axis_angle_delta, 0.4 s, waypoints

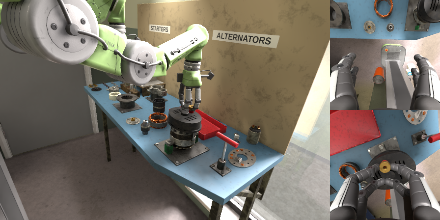R 550 -43 192, 1 1 -100, -37 -93 -1, 20, tips 18 -17 146, 18 18 147, -18 6 142, -18 -6 142. L 355 159 299, 0 0 -100, 0 -100 0, 126, tips 18 74 147, 18 -74 147, -18 -74 147, -18 74 147. Base. Camera 68 -541 500, 54 72 -43, 81 -58 4

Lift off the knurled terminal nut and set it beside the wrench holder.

right position: 0.2 -1.6 0.2; rotation: 0.00 0.00 1.00 53.6; gripper: 0.5; thumb: 0.0 1.5 -0.6; index: 0.0 -2.2 -0.9; middle: 0.0 -0.8 -0.3; ring: 0.0 0.8 -0.4
left position: 0.0 0.0 0.0
base: 0.0 0.0 0.0
